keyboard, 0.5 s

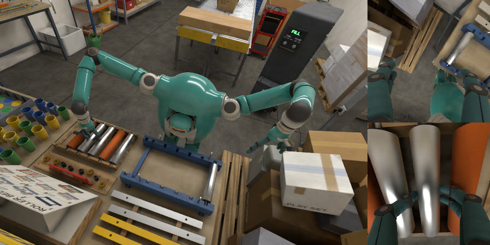R -442 886 634, 1 100 0, -95 1 31, 40, tips 0 -29 145, 12 28 146, -12 28 146. L 435 593 421, 0 100 0, -99 0 -15, 126, tips 0 75 145, 12 -74 147, -12 -74 147. Base. Camera 930, 9 73 67, 99 -12 0

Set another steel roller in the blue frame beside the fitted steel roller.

R> d2 r73 s2 x15 index 0 -1 0 middle 0 -1 0
